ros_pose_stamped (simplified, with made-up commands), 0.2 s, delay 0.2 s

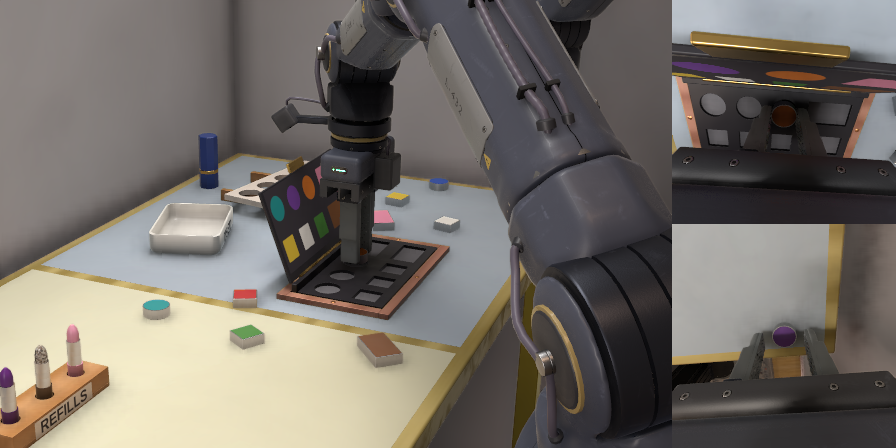R 371 -492 827, 0 0 -100, 14 -99 0, 43. L 474 -173 827, 0 0 -100, 14 -99 0, 27. Camera -68 796 1259, 48 -81 -34, -86 -51 2
right_pose: {position: {x: 0.3712, y: -0.4924, z: 0.8272}, orientation: {x: 0.998, y: 0.070, z: 0.000, w: 0.001}}
right_gripper: {position: 0.0434}
left_pose: {position: {x: 0.4741, y: -0.1731, z: 0.8271}, orientation: {x: -0.998, y: -0.068, z: 0.001, w: 0.001}}
left_gripper: {position: 0.0266}

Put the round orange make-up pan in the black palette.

right_pose: {position: {x: 0.3709, y: -0.4921, z: 0.8178}, orientation: {x: 0.998, y: 0.070, z: 0.000, w: 0.001}}
right_gripper: {position: 0.0355}
left_pose: {position: {x: 0.4737, y: -0.1729, z: 0.8204}, orientation: {x: -0.998, y: -0.068, z: 0.000, w: 0.001}}
left_gripper: {position: 0.0228}
